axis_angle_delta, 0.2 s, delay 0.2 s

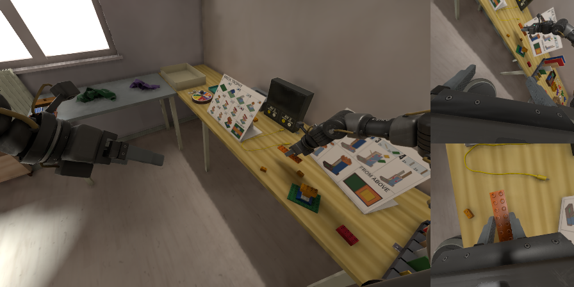R 639 -481 111, 44 12 -89, 38 -92 7, 30. L 383 99 449, 30 -60 -74, -51 -76 41, 110. Base. Camera 133 -15 698, 73 -13 -67, -18 -98 0

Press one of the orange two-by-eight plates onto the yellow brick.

right position: -9.5 0.2 1.7; rotation: -0.30 -0.16 0.94 12.5; gripper: 0.0
left position: 0.0 0.0 0.0; rotation: 0.42 -0.71 0.57 0.1
base: 0.0 0.0 0.0
